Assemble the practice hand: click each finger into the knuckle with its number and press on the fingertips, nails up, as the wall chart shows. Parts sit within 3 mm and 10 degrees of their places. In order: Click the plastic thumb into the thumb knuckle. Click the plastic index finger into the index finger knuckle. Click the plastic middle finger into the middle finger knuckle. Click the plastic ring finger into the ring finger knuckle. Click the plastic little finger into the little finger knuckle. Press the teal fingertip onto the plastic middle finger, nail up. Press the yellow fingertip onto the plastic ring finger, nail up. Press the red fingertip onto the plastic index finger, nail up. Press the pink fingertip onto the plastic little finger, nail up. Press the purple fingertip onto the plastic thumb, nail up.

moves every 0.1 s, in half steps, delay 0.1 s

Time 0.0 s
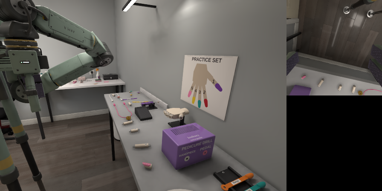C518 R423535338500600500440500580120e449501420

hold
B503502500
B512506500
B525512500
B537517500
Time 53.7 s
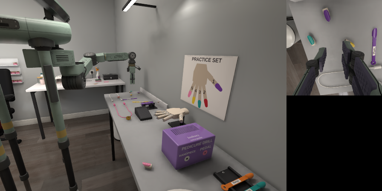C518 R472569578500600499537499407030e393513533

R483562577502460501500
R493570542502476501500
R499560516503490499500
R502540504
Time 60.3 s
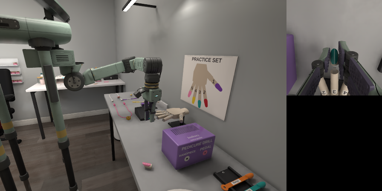C518 R510573392500600499453500588015e479517477

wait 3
R502500501502500501500
R505500503
R507500504
R509500505
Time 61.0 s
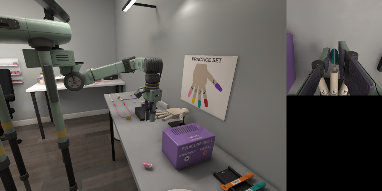C518 R511573393499600500453500588015e479517477

R509500505
R509500505
R509500505
R509500505
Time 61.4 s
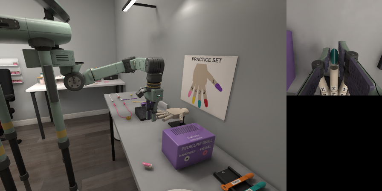C518 R512573394499600500453500588015e479517477

R510500506
R510500506
R512500507
R512500507
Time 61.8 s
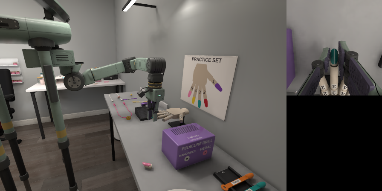C518 R514573395499600500453500588015e479518478

R510500506
hold
hold
R503500502
R500500500501498498510
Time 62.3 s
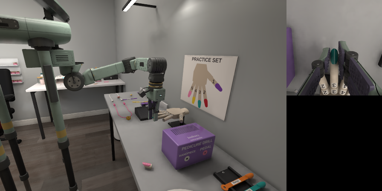C518 R514573395498600500453500588015e479518478

R498500499501500498505
hold
hold
R498498499
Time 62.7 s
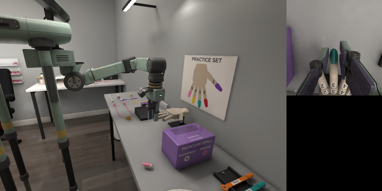C518 R514573395499600500453499588020e479517478

R492484498
R486470501
R478468524500498500500
R474472554500496500510
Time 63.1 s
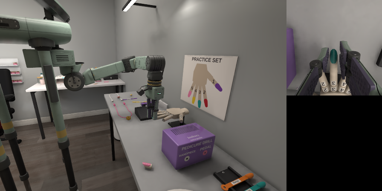C518 R512569395500600500453500588020e477515479

R472480588500492500500
R468490609500488500500
R468498621499484502500
R468500624499482502500
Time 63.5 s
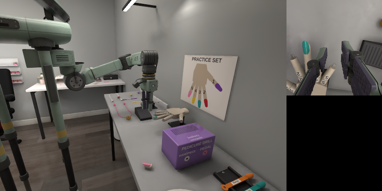C518 R506565415500600500447500585030e466514499

R468502628502480501500
R467502626502480501500
R468500624501480503500
R469500627501478503500
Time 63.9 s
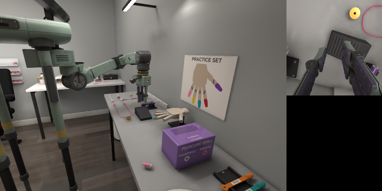C518 R498566445500600499434501575030e447516519

R468502628502478501500
R468502624502480501500
R469500627502480501500
R469500627502480501500
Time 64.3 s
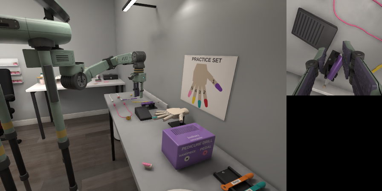C518 R492566469500600499424500565030e424519531

R469500627502480501500e396490523
R468500624502480501500e401478512
R470500625502480501500e410490508
R470502625500480500500
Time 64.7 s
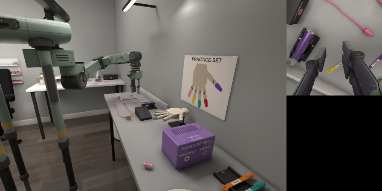C518 R486566496500600500415500553030e403518535

R469500627500480500500
R466500627502480501500
R468504624503480499500
R470512625503480499500
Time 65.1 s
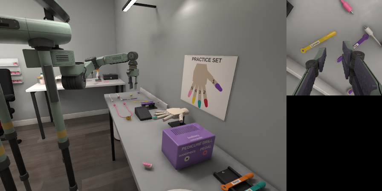C518 R478566526500600499408500538030e390521535

R470530618502482501500
R473546605502484501500
R481558580502490501500
R486562557503494499500
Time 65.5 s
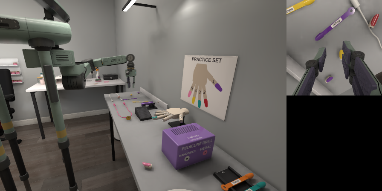C518 R473575548499600499404500528030e384526536

R493552534
R497534517
R500518507
R502506501500500500500
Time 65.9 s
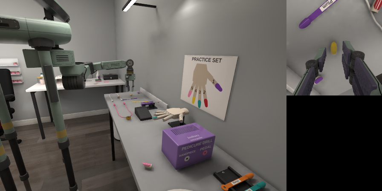C518 R471583553500600500404500527030e383530536

R501500498
hold
R500502500500500500496
R502512501
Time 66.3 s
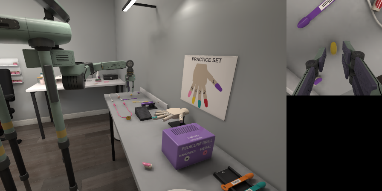C518 R472583553500600500404500527029e383530536

R502526501
R502536501
R500542500
R500536500
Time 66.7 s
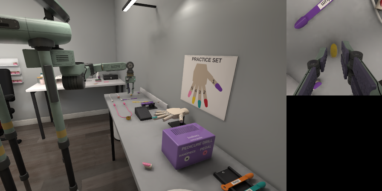C518 R472589554500600500404500527026e383534536

R500526500
R500512500
hold
hold
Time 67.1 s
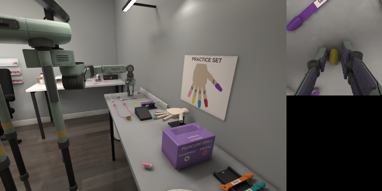C518 R472593553500600500404500527026e383536536

R500500500500498500474
hold
hold
hold
hold
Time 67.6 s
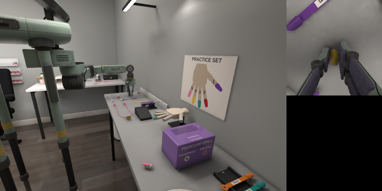C518 R472593553500600500403500526016e383535536

hold
hold
hold
hold
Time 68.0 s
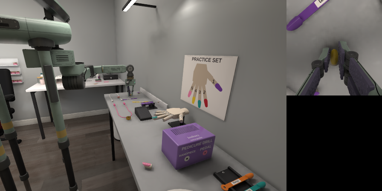C518 R472593553500600500403500526015e383535536

hold
R500482496
R504462490
R504436482500504500500
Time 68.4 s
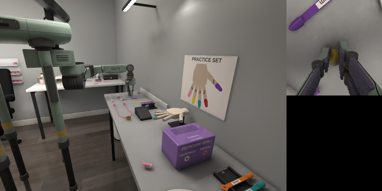C518 R472588552500600500403500526015e383533536

R506416471500508500500
R511406448500512500500
R516414425499518502500
R520438402499524502500
